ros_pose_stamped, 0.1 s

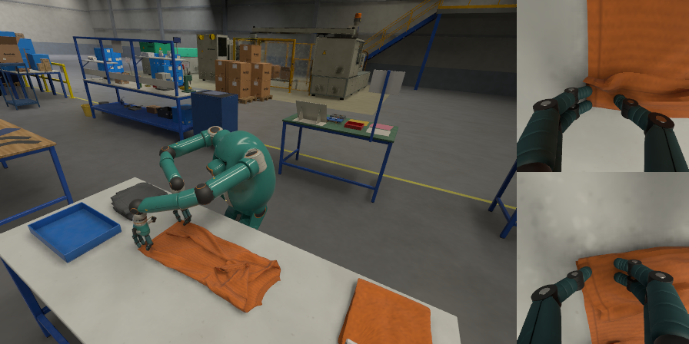R 389 60 26, -2 5 -100, -43 90 5, 31, tips 0 -25 145, 12 23 146, -12 23 146. L 608 152 22, 3 -5 -100, -43 90 -5, 30, tips 0 24 145, 12 -23 147, -12 -23 146. Base. Camera 681 1195 909, -51 -73 -45, -83 55 5
right_pose: {position: {x: 0.3889, y: 0.0602, z: 0.0255}, orientation: {x: 0.223, y: -0.975, z: -0.027, w: 0.005}}
right_gripper: {position: 0.0308}
right_thumb: {thumb_x: 0.0000, thumb_y: -0.0246, thumb_z: 0.1455}
right_index: {index_x: 0.0115, index_y: 0.0233, index_z: 0.1463}
right_middle: {middle_x: -0.0115, middle_y: 0.0234, middle_z: 0.1463}
left_pose: {position: {x: 0.6079, y: 0.1522, z: 0.0220}, orientation: {x: -0.222, y: 0.975, z: -0.026, w: 0.007}}
left_gripper: {position: 0.0299}
left_thumb: {thumb_x: 0.0000, thumb_y: 0.0241, thumb_z: 0.1454}
left_index: {index_x: 0.0115, index_y: -0.0230, index_z: 0.1465}
left_middle: {middle_x: -0.0115, middle_y: -0.0229, middle_z: 0.1464}
base: {forward: 0.0000, left: 0.0000, turn_left: 0.000}

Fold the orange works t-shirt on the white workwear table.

right_pose: {position: {x: 0.3889, y: 0.0602, z: 0.0225}, orientation: {x: 0.223, y: -0.975, z: -0.027, w: 0.005}}
right_gripper: {position: 0.0310}
right_thumb: {thumb_x: 0.0000, thumb_y: -0.0245, thumb_z: 0.1455}
right_index: {index_x: 0.0115, index_y: 0.0232, index_z: 0.1463}
right_middle: {middle_x: -0.0115, middle_y: 0.0232, middle_z: 0.1462}
left_pose: {position: {x: 0.6080, y: 0.1527, z: 0.0202}, orientation: {x: -0.222, y: 0.975, z: -0.026, w: 0.007}}
left_gripper: {position: 0.0298}
left_thumb: {thumb_x: 0.0000, thumb_y: 0.0247, thumb_z: 0.1449}
left_index: {index_x: 0.0115, index_y: -0.0226, index_z: 0.1464}
left_middle: {middle_x: -0.0115, middle_y: -0.0228, middle_z: 0.1462}
base: {forward: 0.0000, left: 0.0001, turn_left: 0.000}
